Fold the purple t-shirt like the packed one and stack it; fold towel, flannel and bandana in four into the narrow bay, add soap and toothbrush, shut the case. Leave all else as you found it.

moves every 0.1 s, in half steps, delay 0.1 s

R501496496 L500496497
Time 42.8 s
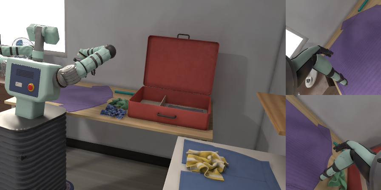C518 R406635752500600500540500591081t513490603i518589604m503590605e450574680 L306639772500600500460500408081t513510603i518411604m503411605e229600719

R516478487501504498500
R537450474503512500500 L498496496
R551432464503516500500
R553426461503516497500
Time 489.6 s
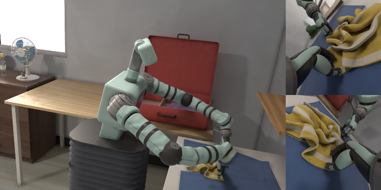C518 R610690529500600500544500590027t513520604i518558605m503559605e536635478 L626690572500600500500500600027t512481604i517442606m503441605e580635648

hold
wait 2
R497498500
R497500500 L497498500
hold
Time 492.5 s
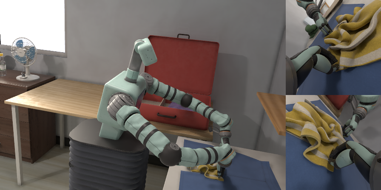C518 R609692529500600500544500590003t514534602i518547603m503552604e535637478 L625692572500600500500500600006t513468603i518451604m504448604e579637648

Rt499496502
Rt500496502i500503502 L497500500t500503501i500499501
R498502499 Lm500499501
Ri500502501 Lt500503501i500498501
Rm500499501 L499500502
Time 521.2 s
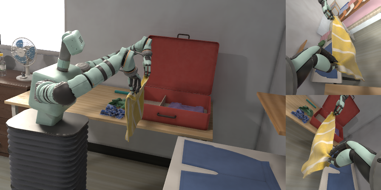C518 R496598548500600500557500582000t514537602i521548604m504547603e429587494 L511598640500600500474500596000t510463602i516454604m503453604e466586714

hold
hold
hold
hold
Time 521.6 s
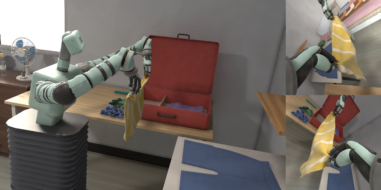C518 R496598548500600500557500582000t514537602i521548604m504547603e429587494 L511598640500600500474500596000t510463602i516454604m503453604e466586714

hold
hold
hold
hold
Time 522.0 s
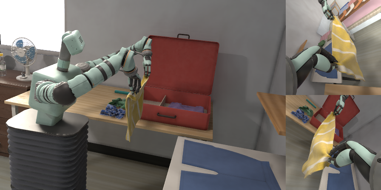C518 R496598548500600500557500582000t514537602i521548604m504547603e429587494 L511598640500600500474500596000t510463602i516454604m503453604e466586714

hold
hold
hold
hold
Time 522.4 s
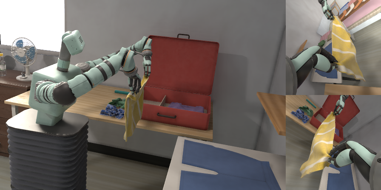C518 R496598548500600500557500582000t514537602i521548604m504547603e429587494 L511598640500600500474500596000t510463602i516454604m503453604e466586714

hold
hold
hold
hold
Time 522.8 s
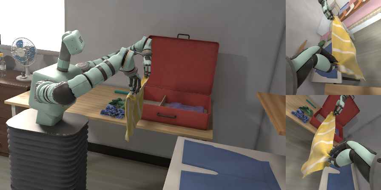C518 R496598548500600500557500582000t514537602i521548604m504547603e429587494 L511598640500600500474500596000t510463602i516454604m503453604e466586714

hold
hold
hold
hold
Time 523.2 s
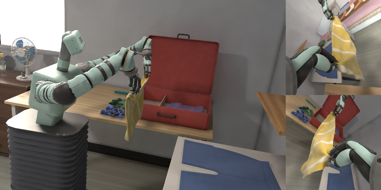C518 R496598548500600500557500582000t514537602i521548604m504547603e429587494 L511598640500600500474500596000t510463602i516454604m503453604e466586714

hold
hold
B500500501
B499501506
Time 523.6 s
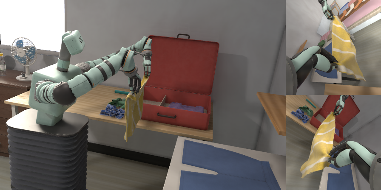C518 R496598548500600500557500582000t514537602i521548604m504547603e429587494 L511598640500600500474500596000t510463602i516454604m503453604e466586714

B498503513
B498505519
B497507526
B496509533
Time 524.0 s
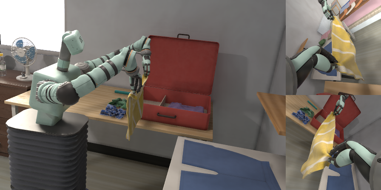C518 R497598553500600500554500584000t514537602i521548604m504547603e433587497 L510598646500600501470500595000t510463602i516454604m503453604e462586718

B496510539
B495511545
B494512551
B493514557
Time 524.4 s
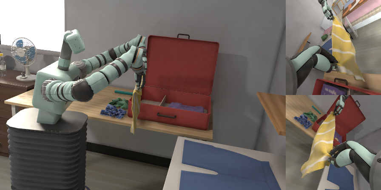C518 R503598573500600500544500590000t514537602i521548604m504547603e445587509 L504599666500600500459500591000t510463602i516454604m503453604e448586732

B492515561
B492516566
B492517570
B491518573
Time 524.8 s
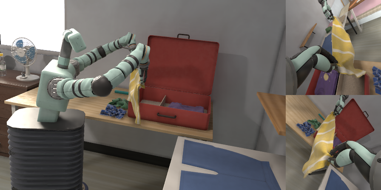C518 R506598604500600500526500596000t514537602i521549604m504547603e461587531 L490598696500600500443500582000t510463602i516454604m503453604e423586751

B490519576
B490520578
Ri495484493 B490520581
L496496499 B490520582
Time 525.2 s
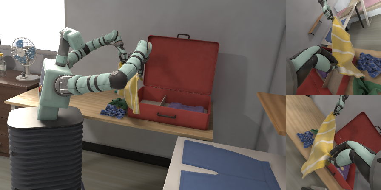C518 R502599644500600500503500600000t514537602i521549604m504546603e476587562 L465599730500600500425500566000t510463602i516454604m503453605e387586767

B490520582
Ri502482493m500494498 B489520583
B489520582
Rt503522488 B490520581
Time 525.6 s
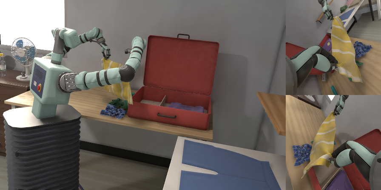C518 R488599684500600500478500597000t514536602i517550605m504546603e483587598 L430599758500600500411500545000t509463602i516455604m503452605e345586774

Rt502522488m501493497 B490520580
Ri492488494 B490519577
B491518574
Ri494486493 B491517571
